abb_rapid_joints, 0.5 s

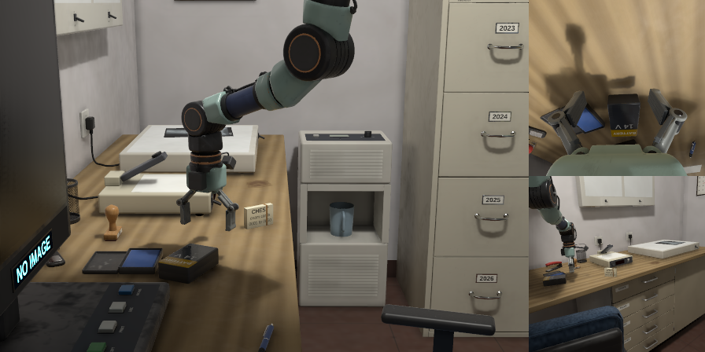R joints 51 4 65 0 -69 -102, 205 -258 62, -1 0 -100, -77 64 0, 96. Torso joints 527. Base. Camera 435 1120 521, -24 -94 -24, -97 25 0
MoveAbsJ [51.4,3.8,65.4,-0.3,-69.4,-101.6], vmax, fine, tool0;
g_MoveTo 96.0;
Set_torso [526.9];
Set_base [0.0,0.0,0.0];

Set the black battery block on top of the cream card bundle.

MoveAbsJ [40.5,0.8,69.5,-0.2,-70.6,-90.7], vmax, fine, tool0;
